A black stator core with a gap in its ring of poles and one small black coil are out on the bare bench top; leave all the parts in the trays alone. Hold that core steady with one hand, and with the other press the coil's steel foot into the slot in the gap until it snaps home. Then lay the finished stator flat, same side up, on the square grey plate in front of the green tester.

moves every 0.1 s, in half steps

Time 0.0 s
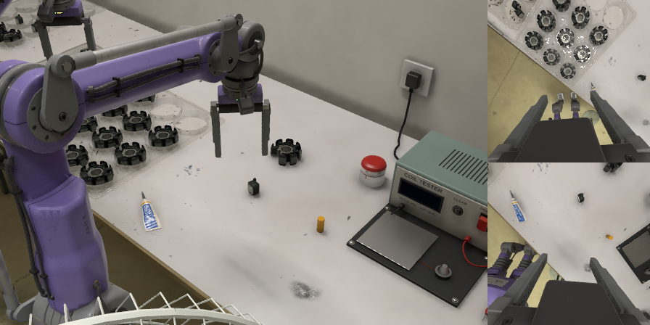C537 R496671479500600500600500505080e436589396 L404650531500600500600500505080e369614439

hold
R508508518502496499500
R521522545504492500500
R533534569507488501500
R541542583510486502500
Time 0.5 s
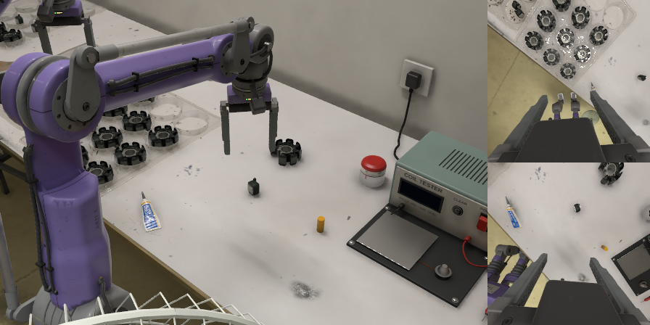C537 R501676489499600504599500512080e441590403 L404650531500600500600500505080e369614439

R541544589512484502500
R542544591512484502500
R542544591509484501500
R542546591510484502460
R542544591512484502500
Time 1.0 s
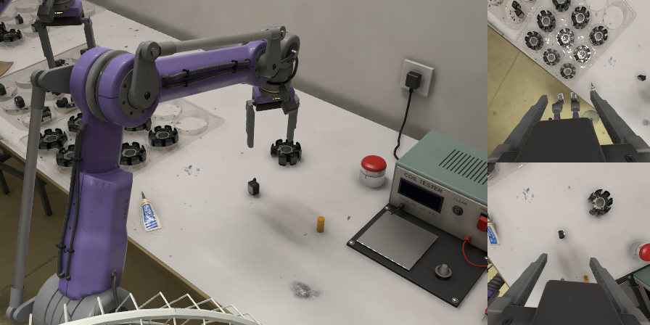C537 R512688514496599512596501527078e455599422 L404650531500600500600500505080e369614439

R544544590512484502500
R541544589510484502500
R541544589510484502500
R541546589510484504500
R539548590510484504500
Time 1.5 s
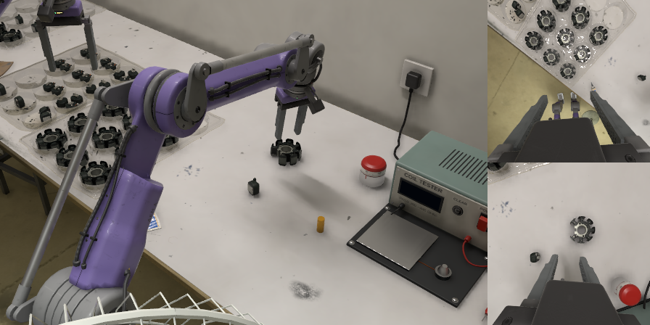C537 R524700538490598520591501541040e469616440 L404650531500600500600500505080e369614439

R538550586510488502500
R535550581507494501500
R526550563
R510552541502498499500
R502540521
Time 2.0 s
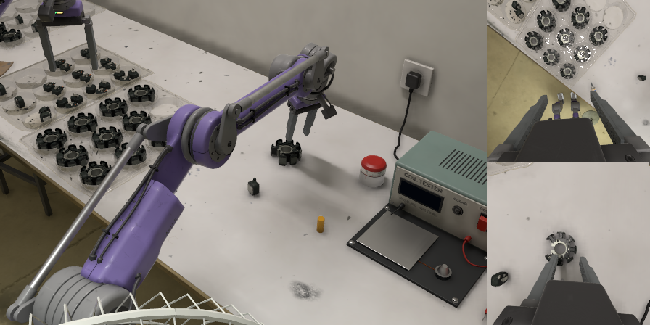C537 R530714554488597523589500546040e480641453 L404650531500600500600500505080e369614439

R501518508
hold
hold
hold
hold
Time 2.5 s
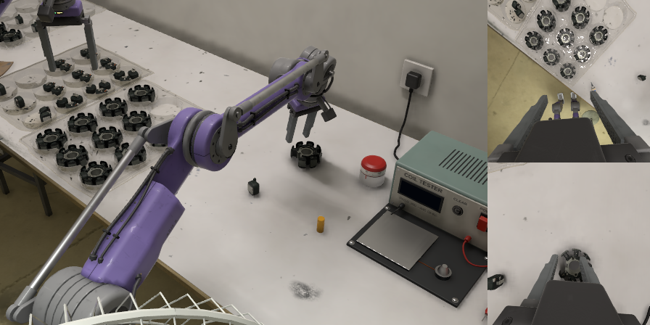C537 R530715555488597523589500546040e480643454 L404650531500600500600500505080e369614439

hold
hold
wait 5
R507502497498518501500
R514504492497534499500
R520504490495546498500
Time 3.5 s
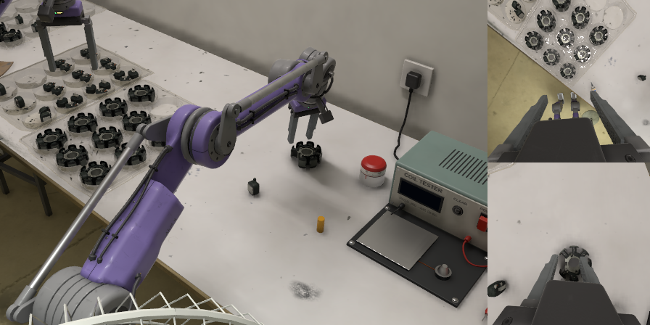C537 R532715554493597523595500530040e479641454 L404650531500600500600500505080e369614439

R521504489495552498500
R523504488493554499500
R524504486494554500500
R523504486494552500500
R523504486496548500500
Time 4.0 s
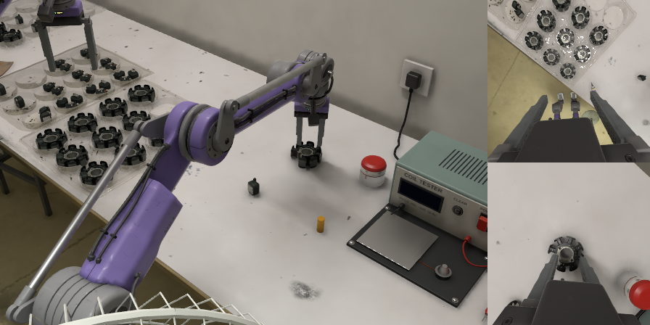C537 R539716550503598519598500482040e479640453 L404650531500600500600500505080e369614439

R521504487496538500500
R521504487498526501500
R514502492498514501500
hold
hold
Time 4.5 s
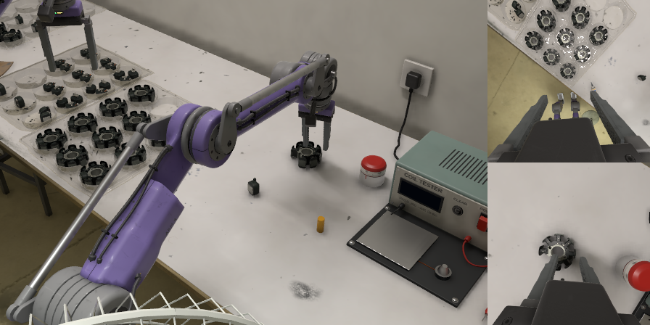C537 R542717548506598516594500465040e480641453 L404650531500600500600500505080e369614439

hold
R502514504
R502528506
R503536507
R502534506
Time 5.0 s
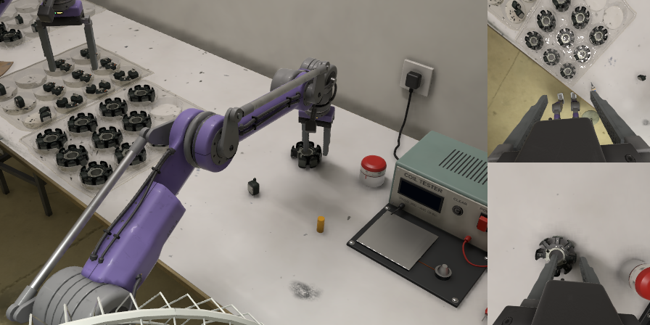C537 R543723549506599516594500466040e480644454 L404650531500600500600500505080e369614439

R502530504
R501524502
R501518502
R501512502
R500506500
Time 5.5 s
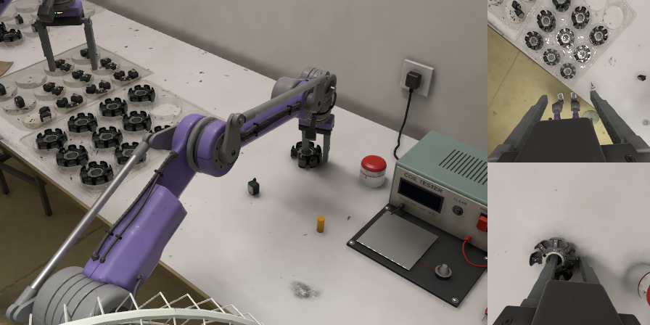C537 R543728550506598516594500466040e481647455 L404650531500600500600500505080e369614439

hold
hold
R500500500500500500460
hold
hold
hold
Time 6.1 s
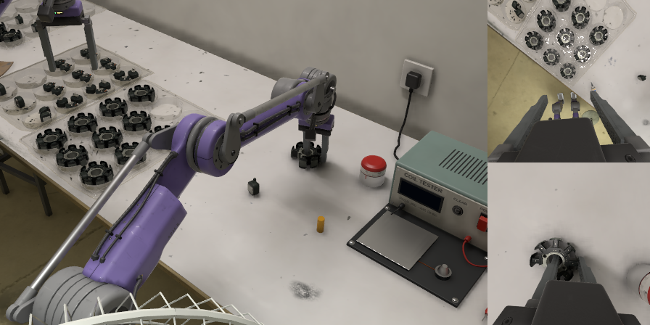C537 R543728550506598516594500466033e481647455 L404650531500600500600500505080e369614439

R500498500
R500488500
R500478500
R500482500
R500490500
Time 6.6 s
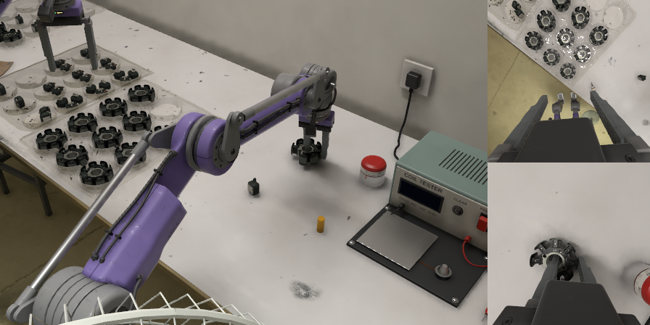C537 R543725550506599516594500466033e481646455 L404650531500600500600500505080e369614439

R500496500
hold
R498498494
R484498476
R468498453
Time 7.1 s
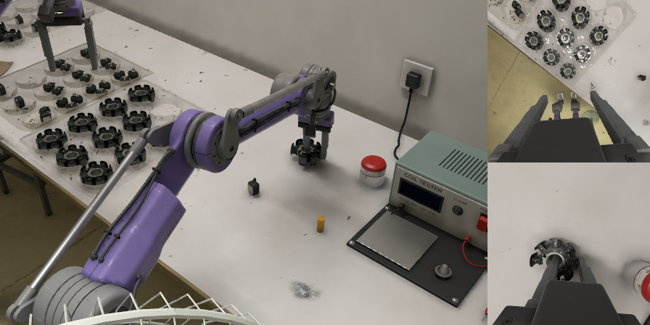C537 R542725548506598516594500466033e480642454 L404650531500600500600500505080e369614439

R453496433
R446496423500498500500 L504502498500502500500
R448498426 L526520494504510500500
R455500434499496503500 L549538486511518500500
R465504447 L568552481515524500500
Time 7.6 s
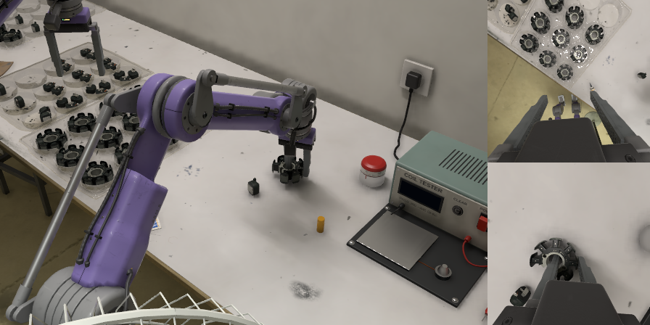C537 R529725530506598517594500467033e471620444 L410654530500600504600500498080e369610435

R472508459 L578560479517528499500
R485512478 L582562479516530498500
R495516493500500500510 L582562479516530496500
R500512500500500500507 L584562478516530496500
L585562480517530495500
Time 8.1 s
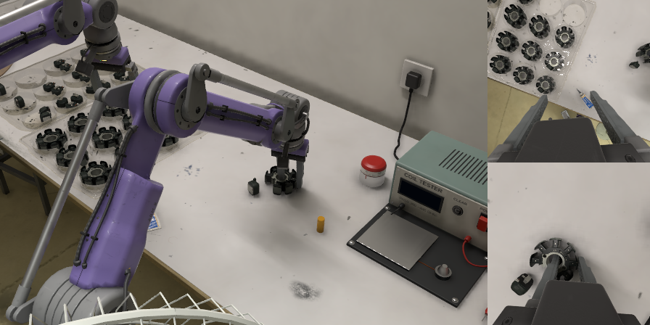C537 R525728524506598517595500468035e469617442 L431671524505598518596500471080e371604425

L584562478517530493500
R500496500 L586562478514532492500
R498478496 L586562478514532492500
R498460494498498501500 L586562478514530492464
R497460499496484502500 L586562478513530490500
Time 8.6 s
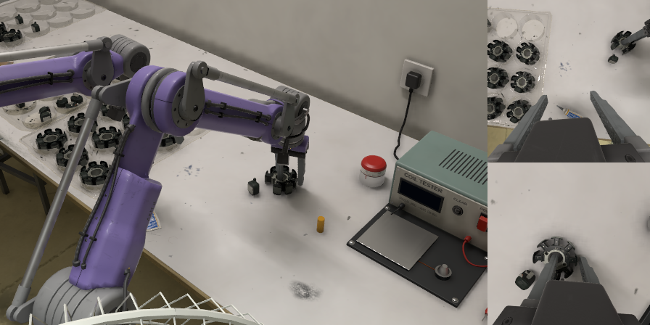C537 R525724523505599516595500468040e468615440 L454688517518594529584500445080e376605424

R498470505494466500500 L584564478512530488500
R500482511492456501500 L585564480512530488500
R499488513489452500500 L585564480512530488500
R501490513489450500500 L584566483512530488500
R500492511489450500500 L583568487510530487500
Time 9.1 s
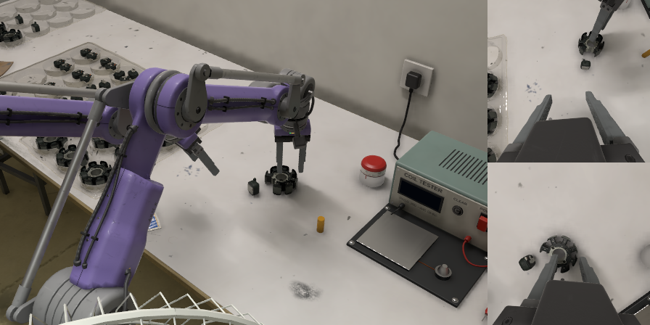C537 R524718526500600509600500507040e469618442 L477705512537587532565500424056e385611427

R500492511488452498500 L576568497507530486500
R500494511490454498500 L568568507508526488500
R499494509492462497500 L554560515505516491500
R500494506495470498500 L539548516502508495500
R502496504497484499500 L520526511
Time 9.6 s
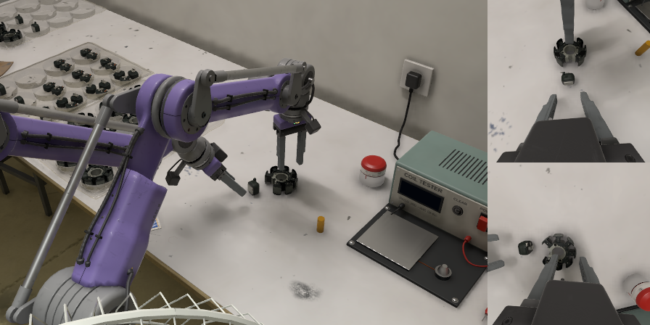C537 R525717528500600500590500544040e470622446 L493722513550582529550500413044e395624435

hold
hold
R500500500500500500500 L499500498
R500502500
R500516500
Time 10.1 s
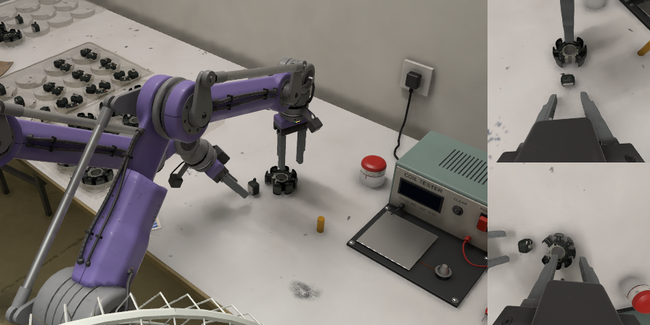C537 R525717528500600500589500546040e470622446 L494723514550582529550500413044e395626435

R500530500
R500536500
R501538502
R498534501
R498528501
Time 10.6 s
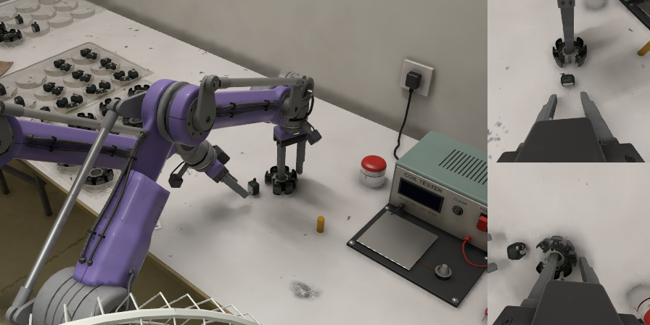C537 R525725529500600500589500546040e472626448 L494723514550582529550500413044e395626435

R500520500
R500512500
R500506500
hold
R500500500500500500460
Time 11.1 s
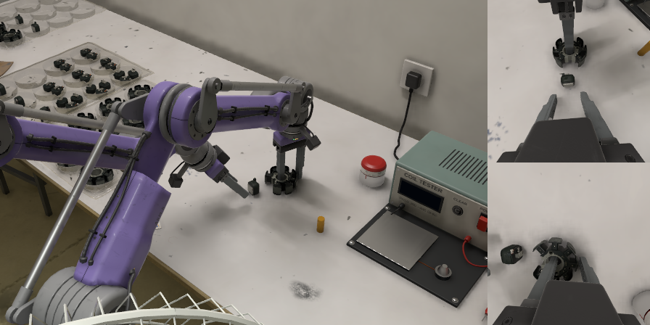C537 R525729529500600500589500546040e472627449 L494723514550582529550500413044e395626435

hold
hold
hold
hold
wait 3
L506508504500498500500
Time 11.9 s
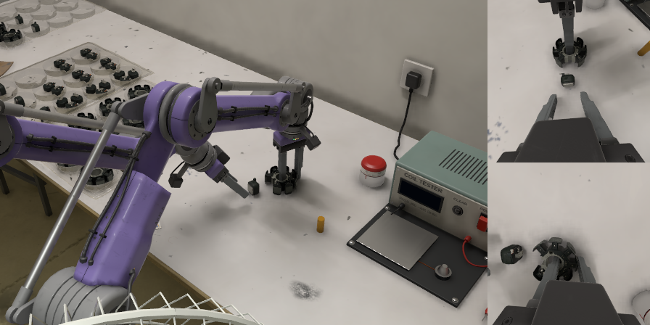C537 R525729529500600500589500546031e472627449 L494723514550582529550500413044e395626435

L514518507500496500500
L519520509
L518516508500498500500
L516512507
L512508508
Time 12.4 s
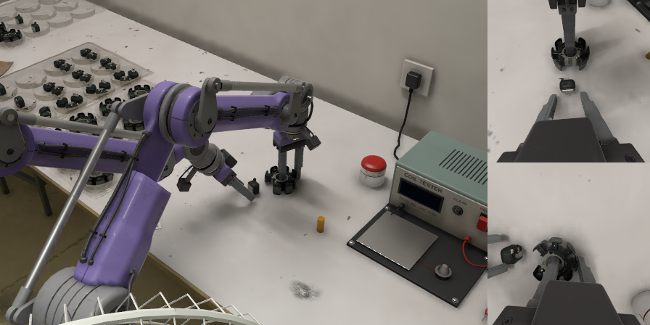C537 R525729529500600500589500546031e472627449 L498727516549582530552500414044e399631437

L509506507
L506502504
L503500501
hold
L500500500500500500460
L500500500500500500460
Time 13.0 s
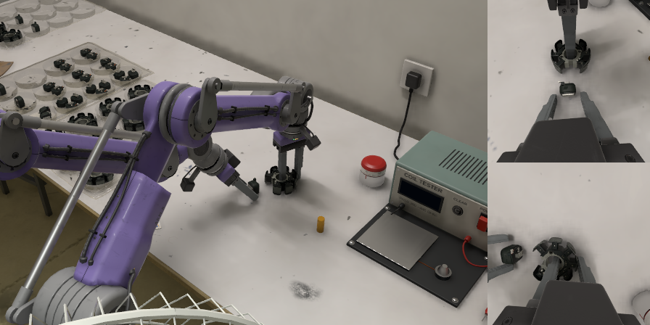C537 R525729529500600500589500546031e472627449 L500728517549582530552500414044e400633437

L500500500500500500460
hold
L500500500500500500470
hold
L500498500
L500488500
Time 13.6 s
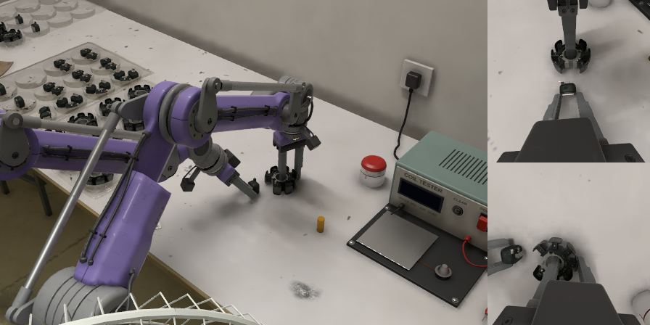C537 R525729529500600500589500546031e472627449 L500728517549582530552500414029e400633437

L500480500
L500484500
hold
hold
hold
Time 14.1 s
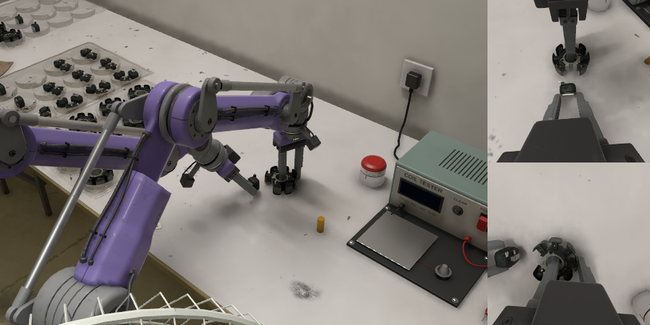C537 R525729529500600500589500546031e472627449 L500725517549582530552500414029e399631437

L518498506500506500500
L536496509500514500500
L542498513500512500500
L537502515500506500500
L525506513
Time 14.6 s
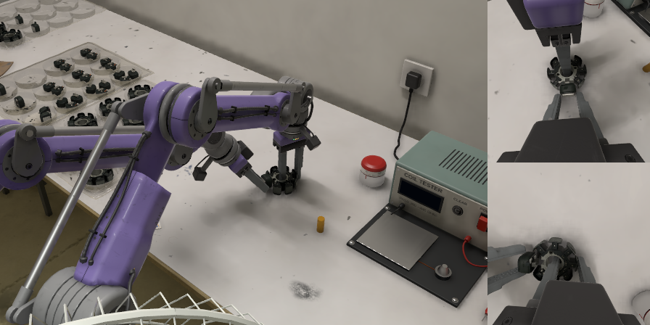C537 R525729529500600500589500546031e472627449 L508725520551582526545500411029e403639439

L516508508
L509510505
L503510503
L500510500
L500510500
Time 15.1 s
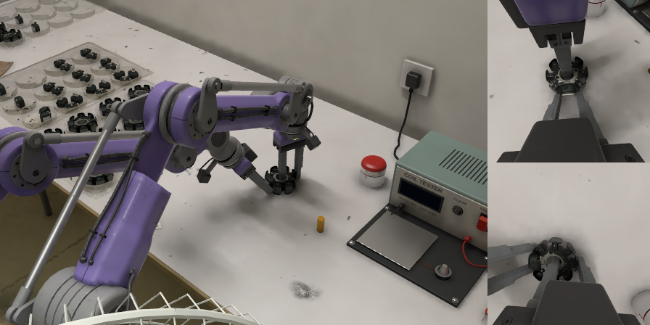C537 R525729529500600500589500546031e472627449 L510727521551582526545500411029e405643439

hold
hold
L500504500500500500510
L500504500500500500508
hold
hold
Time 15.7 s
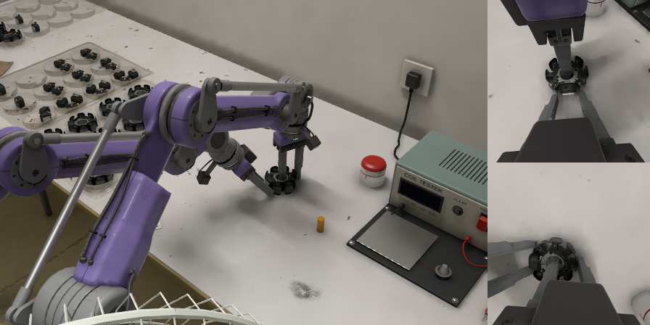C537 R525729529500600500589500546031e472627449 L510728521552581526545500411037e405643439

L497494497
L489482494
L488470492
L497462493
L507464497500500500463
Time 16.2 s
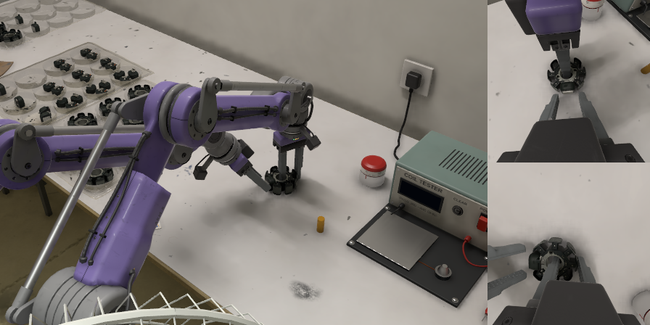C537 R525729529500600500589500546031e472627449 L508722519552582526545500411037e403638438

L517472504
L524484510
L527496513
L522504511500500500500
L511512506
